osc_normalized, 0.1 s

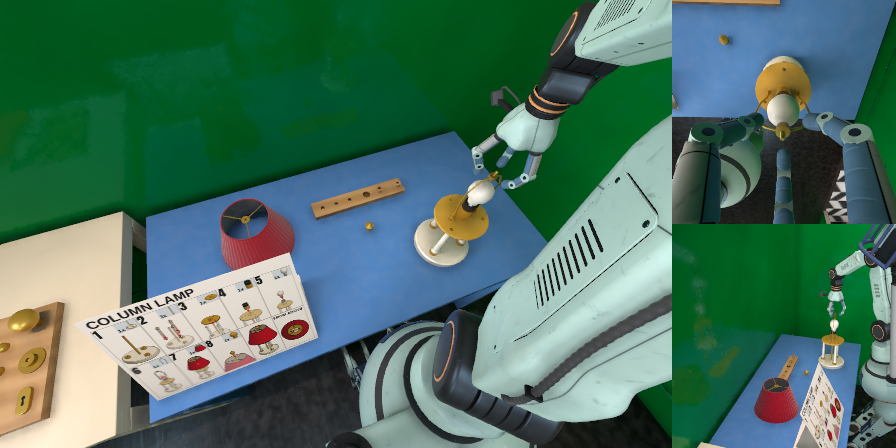R 283 -254 357, -3 0 -100, -45 -89 1, 51, tips 0 -34 147, 28 16 147, -28 16 147. Base. Head -18 61. Camera 35 189 793, 46 -15 -87, -31 -95 0

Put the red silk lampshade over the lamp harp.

[0.033, 0.090, 0.059, 0.001, 0.000, 0.007, -0.61, 0.000, -0.075, 0.001, 0.065, 0.038, 0.001, -0.065, 0.037, 0.001, 0.000, 0.000, 0.000, 0.000, 0.000]
